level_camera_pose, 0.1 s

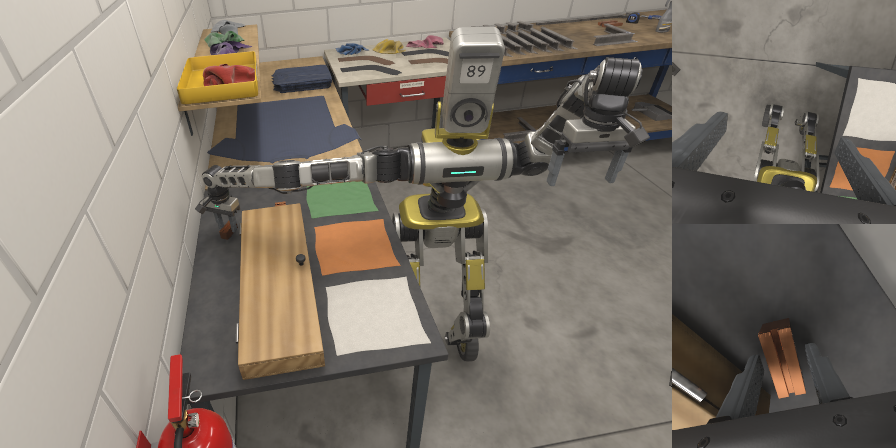R -434 940 1198, 0 100 0, -93 0 36, 44. L 481 505 759, 0 100 0, -100 0 -2, 110. Base. Camera 1793, -3 62 78, 100 5 0
R391735550500600500407500536044 L620626440500600500400500498110 B500500500

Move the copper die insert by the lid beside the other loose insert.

R392735550500600500407500536044
